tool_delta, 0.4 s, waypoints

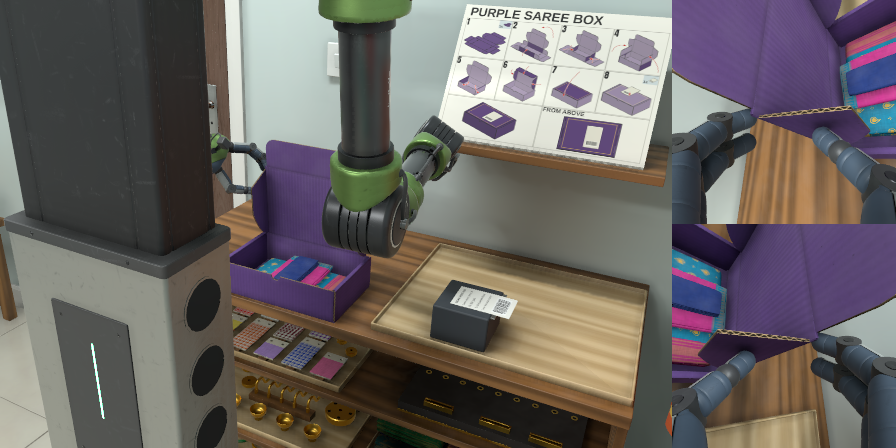R 87 497 1244, -37 53 76, 31 -70 64, 47, tips 0 -33 146, 12 31 146, -12 30 146. L -167 496 1372, 84 53 15, -33 70 -63, 47, tips 0 33 146, 12 -31 147, -12 -31 147. Base. Camera 715, 1 41 91, 100 -3 0

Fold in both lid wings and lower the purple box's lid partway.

R515457496506499497500t500501500i500499500m500500500 L515543496494500503501t500501500i500500501m500500500 B500500500
